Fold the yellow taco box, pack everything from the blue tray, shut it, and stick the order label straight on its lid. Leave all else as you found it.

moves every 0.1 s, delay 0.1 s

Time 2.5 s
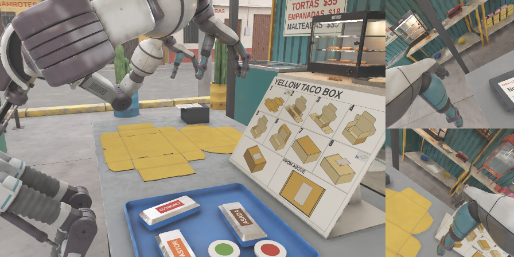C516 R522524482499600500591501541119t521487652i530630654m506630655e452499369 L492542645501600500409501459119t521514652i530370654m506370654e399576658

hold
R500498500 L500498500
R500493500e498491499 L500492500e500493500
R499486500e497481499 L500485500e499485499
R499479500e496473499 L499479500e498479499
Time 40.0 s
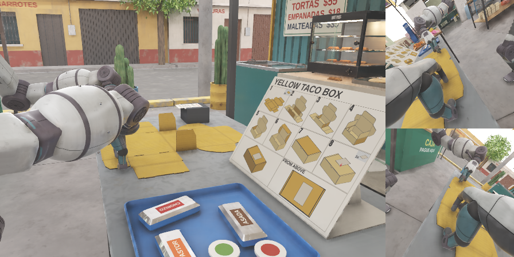C516 R442591467497599510466489594035t523519639i523596640m509554592e407535338 L416590546504599490467511594035t523480638i523405640m509445593e301560591

R496506509t501501501 L503505492
R497507506t501504500 L503506493
R500507500t501506499 L505506490t500495499
R503506496t501507499 L507506486t500493499
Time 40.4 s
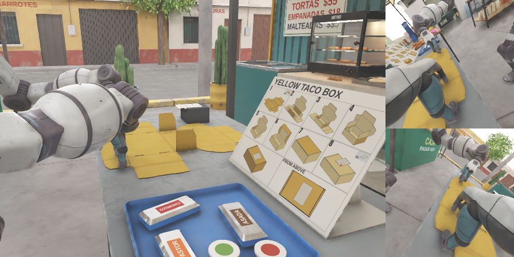C516 R442590468498600509466490594039t524516640i523596640m509554592e408535339 L417589544504600491467510594040t524485640i523405640m509445593e302560590

R505506494t500506499 L508507484t499491498
R504505494t499505499 L507507484t498489497
R502506497t499506498 L505508487t497488496
Lt497488496
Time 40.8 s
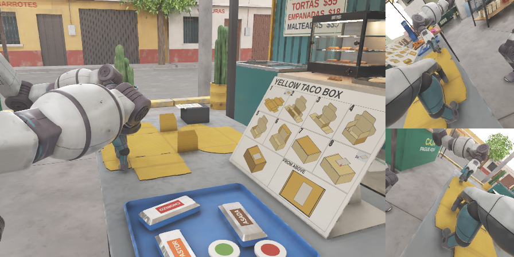C516 R444590465497600510466490594036t524519640i523596640m509554592e407534337 L419589541504600492466509594040t525485641i523405640m509445593e305561589

R499503504 L503505493t497487495
R499500504t499506499 L503503493t497487495
R499498503t499507498 L503500493t497487494
R499496503 L502497494t497487494
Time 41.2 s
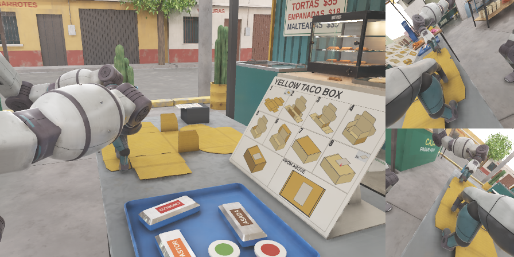C516 R444590464497599510467490594037t524517640i523595640m509554592e407534337 L419589541503600491466510594037t524482641i523404640m509445593e305561589

Rt498509497
Rt498511496 Lt498488494
hold
Rt497512495 Lt499488494
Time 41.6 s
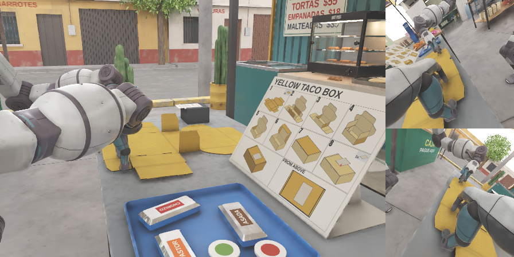C516 R445590464496599510467489594038t524516641i523595640m509554592e407533336 L419588541504599489466511594035t523480639i523404640m509445593e305561589

R497498505t497513494i500501500 L501498494
R497492505i500501501 L501492494i500500501
R497485506t497514494i500501501 L501486493
R496482509t497514493 L502483491
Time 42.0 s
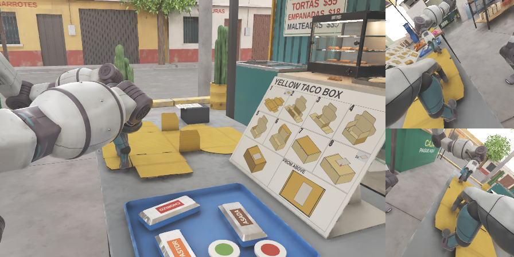C516 R445587463496599511467489594037t524517641i523596640m509554592e407533336 L419586541504599489466511594035t523480639i523404641m509445593e305561589

R494483511 L503483488t499488494
R493484514t497515492 L504484485
R492485518t497516491 L505485481i500499500
R490485522 L506486478t498483492
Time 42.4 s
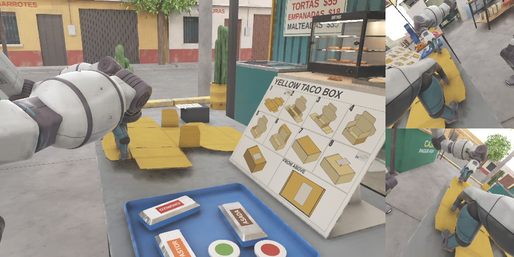C516 R444581465497599510467490594039t524515641i523595640m509554592e408531336 L420579540504599490466511594040t524485641i523406641m509445593e307559591

R489487523t497520489 L507488476
R490491520i499504501 L505493478t496477489i499495501
Rt496525487i499507502 Lt496474488i499491503
Rt495526486i498509502 L503499482t495473486i498488503
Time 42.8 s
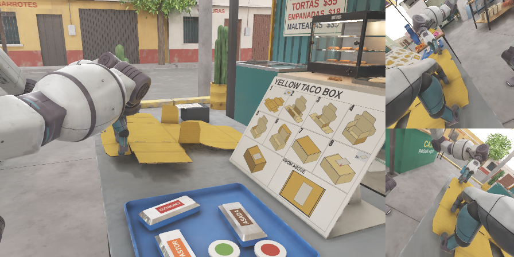C516 R444577467497600509467490594043t525509644i524590639m509554592e410531338 L421576538504599490466510594044t526493644i525412638m509445593e310559591

Ri498510502 Li498487504
R492498515i498512503 L503500484i497485504
R495499507t494526486i498513503 L500501492t494473486i497484504
R498502497i498513503 L496503502i498486503
R500509492i498511502 L495509507
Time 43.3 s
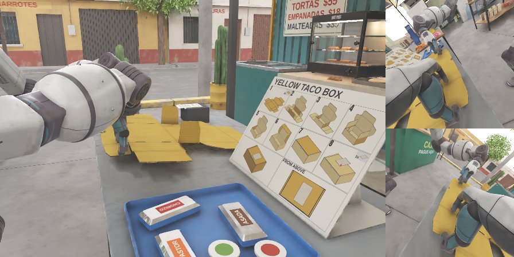C516 R444577466496599510467489594042t525512643i524594640m509554592e410530337 L420576539504599489466511594046t525490643i523402640m509445593e310559591

R501515491i499505501e495498494 L495516507t495480488i499499501
R501520493t497514491i500499500 L496521506i500503501
R501522495t498509494i501494500 L498523505t498491494i501507499e492506494
R501523496t501495504i501492499 L498523504t501505503i501508498
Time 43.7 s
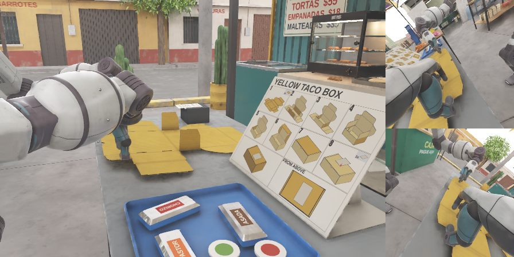C516 R445583461496599511467488593027t520532632i522605642m509554592e407529333 L418582543504599488467512594028t520468632i522395642m509445593e304558592

R501518499t503489508i501493499 L499517501t503512508i501507498
R499511504t503488507 L501510496t504512507
R497504508 L503504492
R496500510t501496501 L504501490t501503502
